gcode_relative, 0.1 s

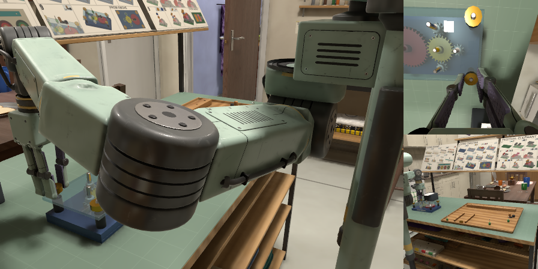R 618 230 83, 0 -1 -100, -6 100 -1, 26. Base. Camera 127 559 384, 44 -82 -36, -88 -47 0

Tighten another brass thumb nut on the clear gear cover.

G91 G1 X0.0 Y0.0 Z0.0 A0.0 B0.0 C-1.2 S40.8
